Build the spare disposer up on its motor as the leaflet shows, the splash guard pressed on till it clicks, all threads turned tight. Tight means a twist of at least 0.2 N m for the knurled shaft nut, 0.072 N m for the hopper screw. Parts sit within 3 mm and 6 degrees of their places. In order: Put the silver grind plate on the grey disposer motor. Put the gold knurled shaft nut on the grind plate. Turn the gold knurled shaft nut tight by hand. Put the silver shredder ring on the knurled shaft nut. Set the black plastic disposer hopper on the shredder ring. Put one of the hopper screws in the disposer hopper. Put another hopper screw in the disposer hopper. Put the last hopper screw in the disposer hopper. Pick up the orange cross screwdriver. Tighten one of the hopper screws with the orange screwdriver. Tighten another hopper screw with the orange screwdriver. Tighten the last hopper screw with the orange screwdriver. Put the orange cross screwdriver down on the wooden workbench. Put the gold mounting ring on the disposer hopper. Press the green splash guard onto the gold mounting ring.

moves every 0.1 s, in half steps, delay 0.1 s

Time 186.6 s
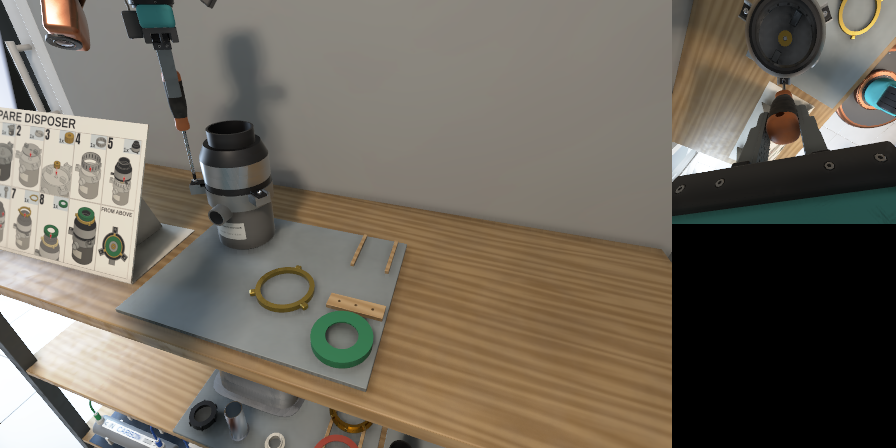C534 R429539403500600500544500410031

R501500496500626500500
R500500498500634500500
R501500496500600500500
hold
hold
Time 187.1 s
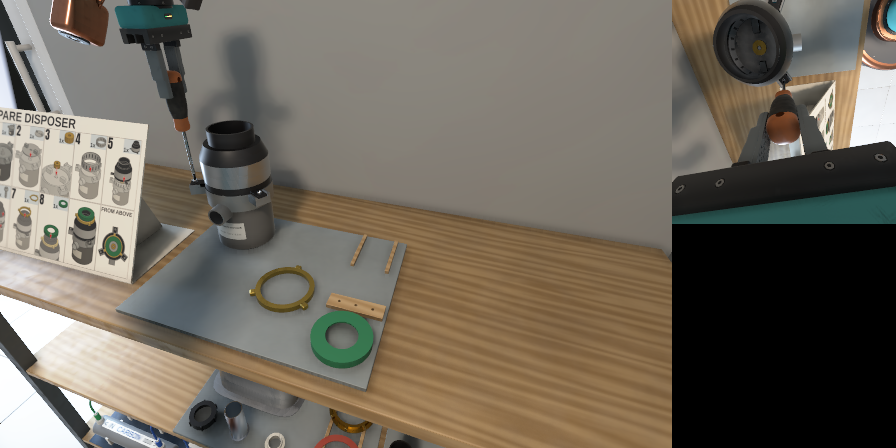C534 R429539403500600500472500404031

hold
R500500498
hold
R500500498498526500500
R500502498500570500500
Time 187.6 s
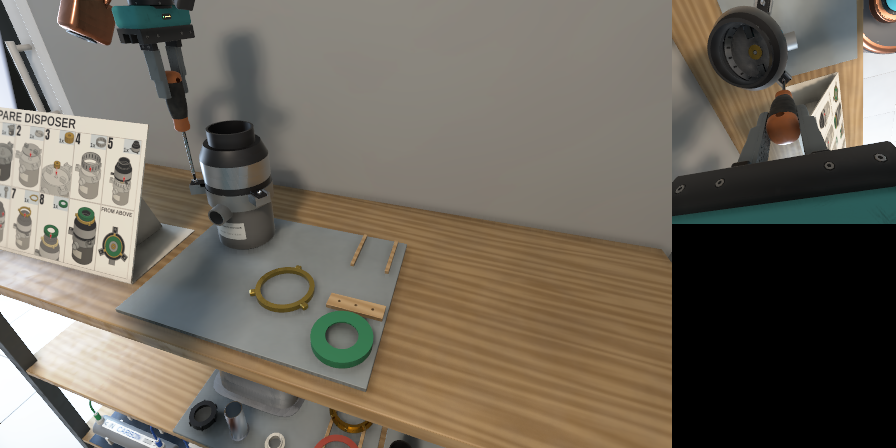C534 R429539403500600500465500406031

R500502498500612500500
R501502496500636500500
R501502496500644500500
R501502496500646500500
R501502496500646500500
